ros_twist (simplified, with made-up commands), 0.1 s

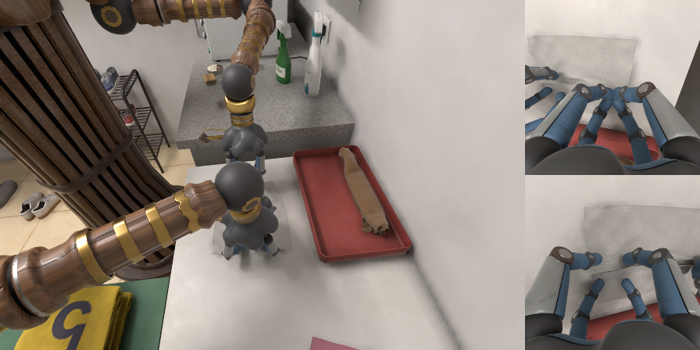R 675 -167 843, -9 20 -98, 40 90 15, 58, tips 0 -39 177, 38 0 177, 0 39 178, -38 1 178. L 604 -6 871, 9 -21 -97, -92 37 -16, 5, tips 0 14 176, 10 2 174, 1 -10 175, -12 -1 175. Base. Camera 834 -444 1419, -26 62 -74, 94 33 -5

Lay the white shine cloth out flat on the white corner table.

right_twist: {linear: {x: 0.004, y: -0.004, z: -0.010}, angular: {x: 0.00, y: 0.00, z: 0.00}}
right_gripper: {position: 0.019}
right_thumb: {thumb_x: 0.000, thumb_y: 0.051, thumb_z: -0.019}
right_index: {index_x: -0.066, index_y: 0.000, index_z: -0.034}
right_middle: {middle_x: 0.000, middle_y: -0.066, middle_z: -0.035}
right_ring: {ring_x: 0.070, ring_y: 0.004, ring_z: -0.035}
left_twist: {linear: {x: 0.000, y: 0.000, z: 0.000}, angular: {x: 0.00, y: 0.00, z: 0.00}}
left_gripper: {position: 0.000}
left_thumb: {thumb_x: 0.000, thumb_y: 0.000, thumb_z: 0.000}
left_index: {index_x: 0.000, index_y: 0.000, index_z: 0.000}
left_middle: {middle_x: 0.000, middle_y: 0.000, middle_z: 0.000}
left_ring: {ring_x: 0.000, ring_y: 0.000, ring_z: 0.000}
cmd_vel: {linear: {x: 0.000, y: 0.000}, angular: {z: 0.00}}
